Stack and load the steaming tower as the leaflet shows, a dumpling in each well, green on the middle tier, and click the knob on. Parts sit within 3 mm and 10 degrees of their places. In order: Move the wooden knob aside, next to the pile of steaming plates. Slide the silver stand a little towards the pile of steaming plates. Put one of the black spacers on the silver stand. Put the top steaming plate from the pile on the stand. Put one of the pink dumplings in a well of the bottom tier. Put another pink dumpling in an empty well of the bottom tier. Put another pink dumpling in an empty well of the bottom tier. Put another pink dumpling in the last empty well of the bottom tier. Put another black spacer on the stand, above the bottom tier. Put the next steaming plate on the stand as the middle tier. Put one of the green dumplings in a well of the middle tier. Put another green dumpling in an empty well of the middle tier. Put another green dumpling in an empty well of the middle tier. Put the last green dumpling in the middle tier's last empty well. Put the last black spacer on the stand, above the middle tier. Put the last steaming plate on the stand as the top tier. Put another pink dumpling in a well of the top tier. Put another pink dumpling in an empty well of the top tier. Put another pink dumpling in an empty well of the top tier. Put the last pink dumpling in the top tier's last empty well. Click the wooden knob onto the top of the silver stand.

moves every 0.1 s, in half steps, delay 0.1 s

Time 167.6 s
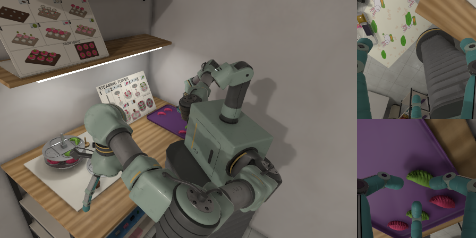C533 R542717594499600500596501474045t500469633i526515633m474516633e563611546 L470637356500600500456500590142t500582647i571459647m429459647e518589306

hold
hold
hold
R502498499
hold
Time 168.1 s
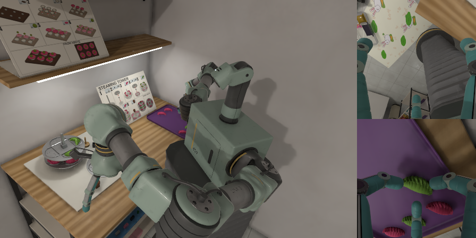C533 R543719595500600500596500474045t500469633i526515633m474516633e563612546 L470637356500600500456500590142t500582647i571459647m429459647e518589306

hold
hold
R502498499
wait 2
R496504491t500496504i508505509m492504509
R491508484500502500500t500491509
R487512482t500493507
R488514483t500496504i502501502m498501502
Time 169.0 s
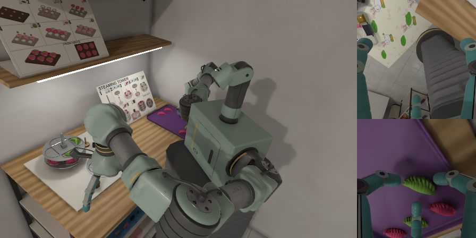C533 R542720593500600500596500473061t500463640i534520641m466519641e562612546 L470637356500600500456500590142t500582647i571459647m429459647e518589306

R487510482t500496503
R486506478t500499501
R490500483t500500499
R495498489t500500499
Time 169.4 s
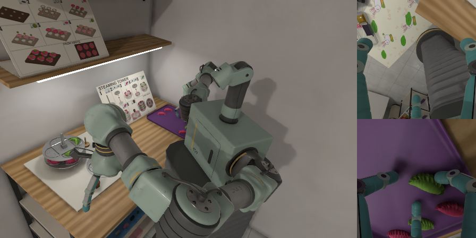C533 R539722590500600500596500473065t500460643i535520642m465520642e561612547 L470637356500600500456500590142t500582647i571459647m429459647e518589306

hold
hold
hold
R505500502t500505496i492496491m507496491
R510504507t500513491i489494491m511494491
